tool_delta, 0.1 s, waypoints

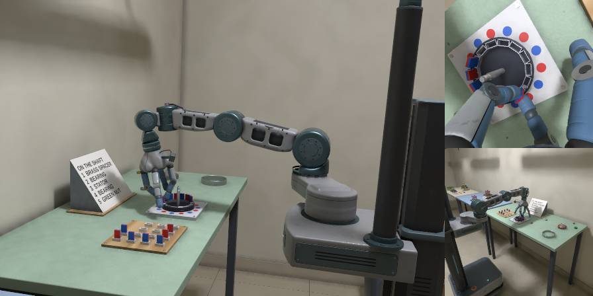R -182 405 1397, 24 97 1, -97 24 -3, 1, tips 0 -9 158, 102 0 153, 0 11 158, -102 0 153. Base. Camera 456, 1 16 99, 100 -5 0

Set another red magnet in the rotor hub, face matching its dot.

R499499503502500500499t500508496i500500500m500489494r500500500 B501500500
